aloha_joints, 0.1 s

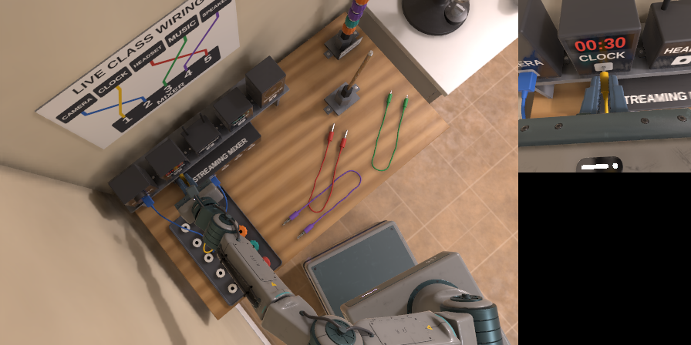R joints -68 60 -42 83 10 3 -144, 671 446 131, 78 17 -60, 21 -98 0, 11. Torso joints 485. Camera 456 333 1206, 13 -7 -99, -45 -89 0
[-1.193, 1.041, -0.736, 1.443, 0.166, 0.049, -2.505, 0.10, 0.485]

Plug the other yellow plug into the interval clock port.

[-1.183, 1.046, -0.732, 1.429, 0.164, 0.053, -2.506, 0.00, 0.484]
